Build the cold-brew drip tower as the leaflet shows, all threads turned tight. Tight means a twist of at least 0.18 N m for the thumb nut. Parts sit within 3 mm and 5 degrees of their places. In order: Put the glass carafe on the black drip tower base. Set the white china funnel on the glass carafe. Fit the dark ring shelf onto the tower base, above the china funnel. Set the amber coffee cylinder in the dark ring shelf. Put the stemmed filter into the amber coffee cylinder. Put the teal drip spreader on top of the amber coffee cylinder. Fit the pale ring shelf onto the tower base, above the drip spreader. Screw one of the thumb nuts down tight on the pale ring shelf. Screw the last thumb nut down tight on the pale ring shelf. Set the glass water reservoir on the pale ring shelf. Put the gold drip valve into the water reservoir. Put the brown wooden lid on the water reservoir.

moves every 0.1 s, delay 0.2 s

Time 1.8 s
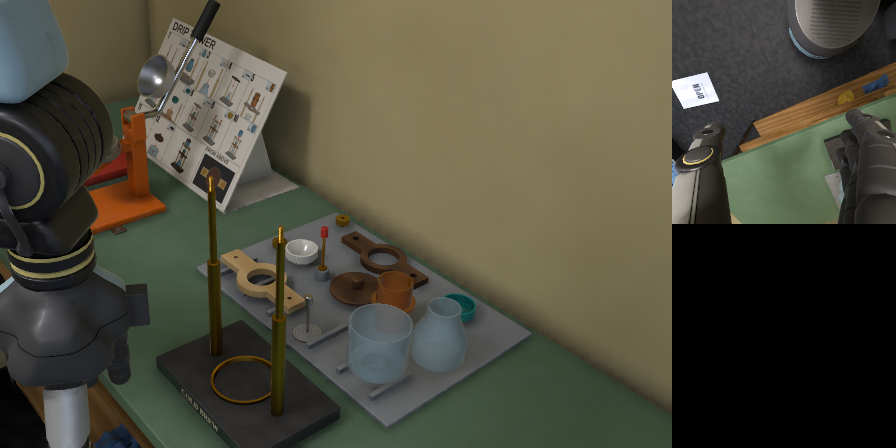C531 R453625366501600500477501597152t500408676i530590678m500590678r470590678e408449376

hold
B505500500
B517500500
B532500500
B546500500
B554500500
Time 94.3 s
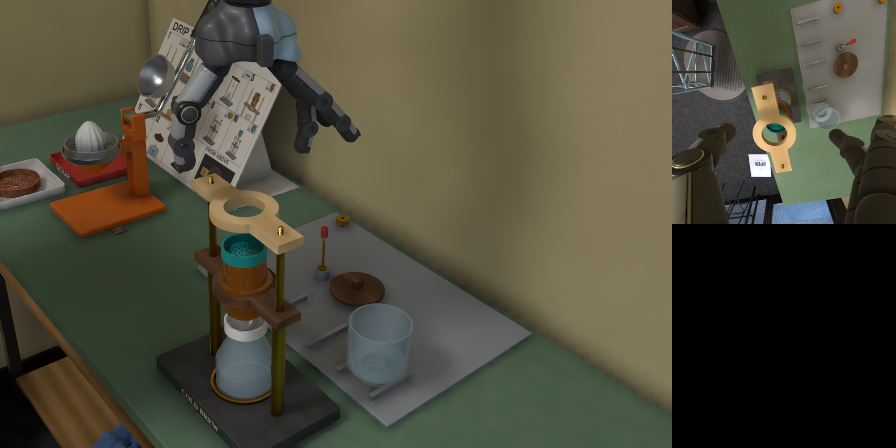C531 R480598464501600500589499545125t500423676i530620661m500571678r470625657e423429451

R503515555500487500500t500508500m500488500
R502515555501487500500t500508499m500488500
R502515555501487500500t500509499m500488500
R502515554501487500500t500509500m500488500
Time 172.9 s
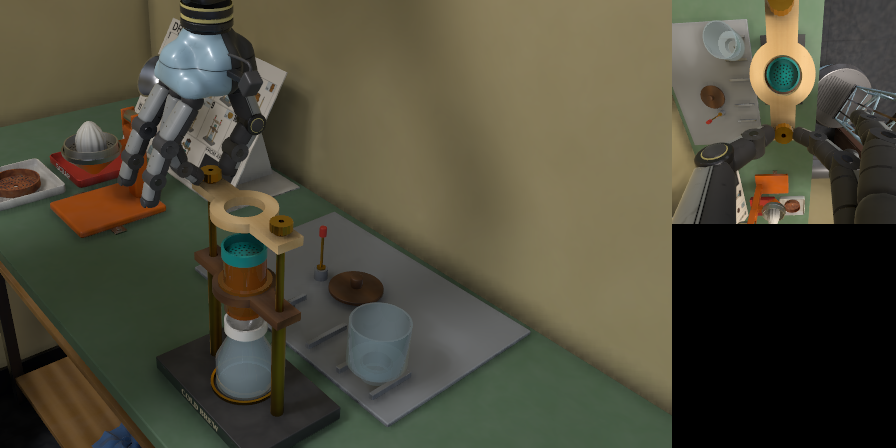C531 R467608466500600500414500449022t500476676i530595676m500521678r470598675e409443495

R500500500500536500500e492513517
R501500500500525500500
R501500500500512500500
R501500500500503500500
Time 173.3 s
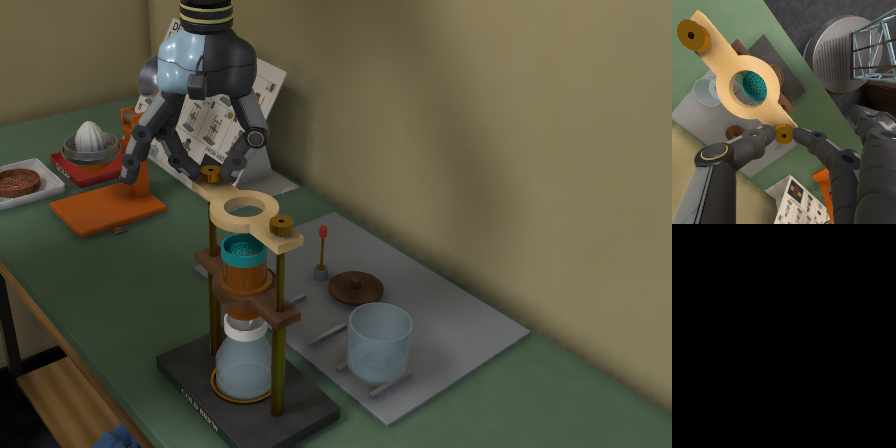C531 R467608466500600500400500509022t500476676i530595676m500521678r470598675e405448503

hold
hold
R500500500500501500500t500504499m500493498
R500500500500502500500t500501500m500499500
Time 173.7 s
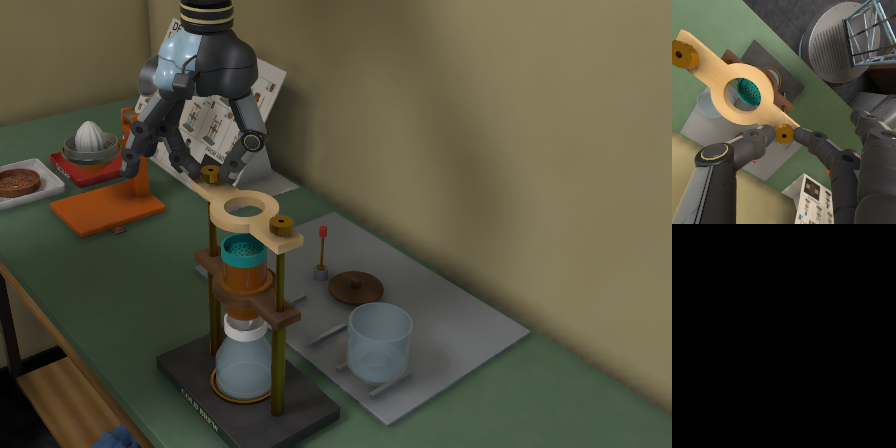C531 R467608466500600500402500520022t500476676i530595676m500522678r470598675e404450505

R501500500500500500500t500499500m500501500
R500499500500495500500
R500499500500479500500t500499500m500500499
R500499500500462500500t500498500m500501500
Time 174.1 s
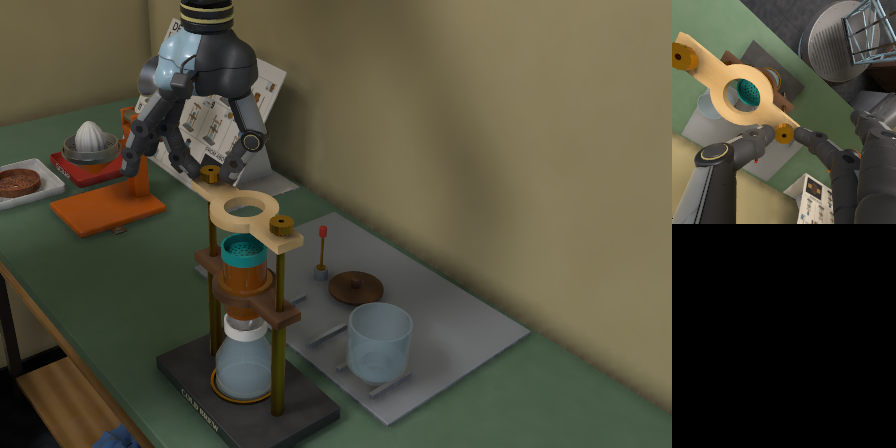C531 R468608466500600500402500521024t500476676i530595676m500523678r470598675e404450505

R500499500500453500500t500495500m500504500
R500499500501452500500t500494500i500514492m500506500r500513492
R500500500501453500500i500520489r500520488e510487479
R500500499500452500500i500522486r500520487
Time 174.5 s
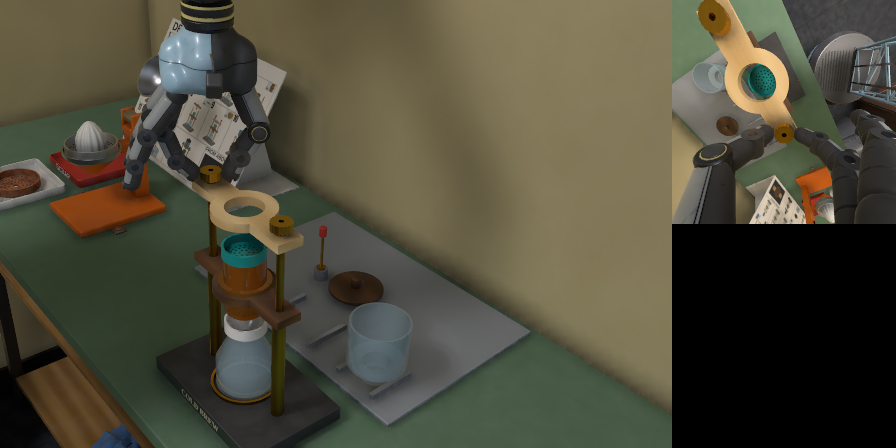C531 R468607466500600500403500476027t500474676i530595676m500524678r470598675e406445499

R500500500500451500500i500517488r500515489
R500499500501450500500t500499500i500511491r500509493
R500499499501449500500r500506495
R500499499500448500500r500503497
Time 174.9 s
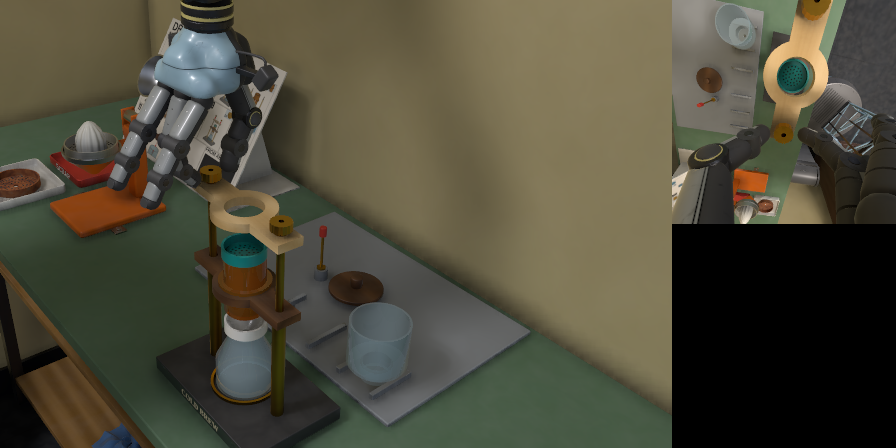C531 R468607466500600500442500419037t500469676i530617663m500529678r470618663e410440490

R499500500500447500500i500502498
R499500501501446500500r500501498
R500500500501444500500r500504496
R500499499500444500500
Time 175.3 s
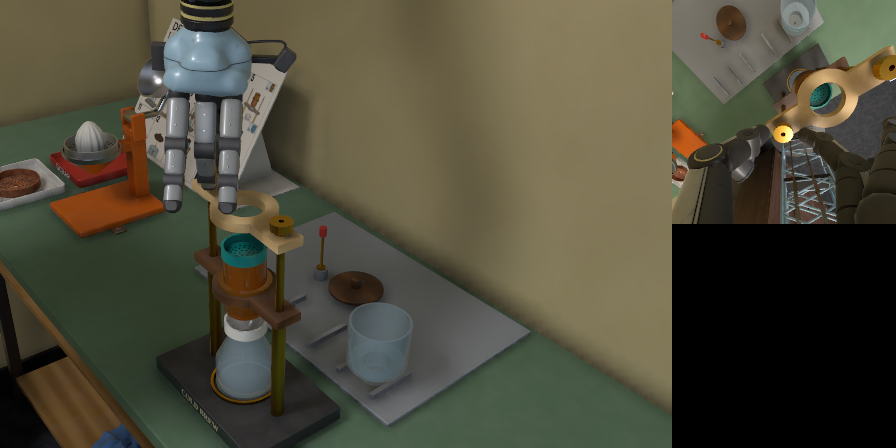C531 R467607466500600499514499401037t500468676i530624658m500529678r470622660e415436478

R500500500500444500500r500505496
R500500500501444501500r500505496
R500499499501443501500
R500499499501443500500r500501499
